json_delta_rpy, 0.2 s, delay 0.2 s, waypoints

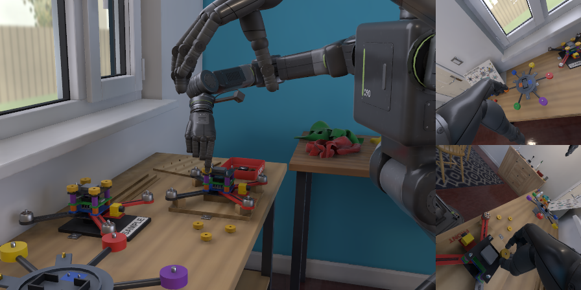R 442 -157 868, -1 0 -100, 4 100 0, 12, tips 16 27 125, 15 64 125, 6 45 63, -10 43 56, -22 42 51. L 449 386 1136, 0 0 -100, -100 0 0, 96, tips 15 12 123, 21 -106 124, 4 -106 125, -13 -107 122, -28 -104 102. Camera 509 978 1194, -8 -97 -23, -100 8 2

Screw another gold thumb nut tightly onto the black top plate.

{"right": {"position": {"x": 4.1, "y": 50.2, "z": 20.0}, "rotation": {"roll": 0.1, "pitch": -0.2, "yaw": -0.2}, "grip": 0.24, "thumb": {"thumb_x": -0.9, "thumb_y": -7.1, "thumb_z": 0.0}, "index": {"index_x": 0.0, "index_y": 8.6, "index_z": 0.0}, "middle": {"middle_x": 0.0, "middle_y": -2.0, "middle_z": 8.5}, "ring": {"ring_x": 0.0, "ring_y": -1.3, "ring_z": 5.5}, "little": {"little_x": -0.1, "little_y": -1.3, "little_z": 4.2}}, "left": {"position": {"x": 0.5, "y": 0.9, "z": -0.4}, "rotation": {"roll": 0.0, "pitch": -0.1, "yaw": 0.0}}}
